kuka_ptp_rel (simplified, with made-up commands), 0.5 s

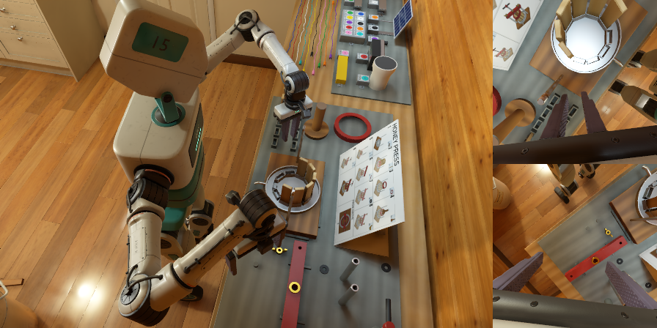R joints 136 69 -103 107 115 -113 93, 360 -360 319, 0 0 -100, 79 61 0, 128. L joints 123 35 -114 100 -65 82 3, 450 158 208, 0 0 -100, -82 -57 0, 27. Torso joints 399. Base. Camera 365 -685 1178, -5 58 -81, 100 9 0

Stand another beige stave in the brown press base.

R: PTP_REL {A1 0.09, A2 -0.09, A3 0.07, A4 -0.14, A5 0.09, A6 -0.14, A7 0.00}
L: PTP_REL {A1 -0.74, A2 14.60, A3 -2.41, A4 -2.42, A5 -5.49, A6 4.23, A7 -31.25}
SET_torso({t1 -1.2})
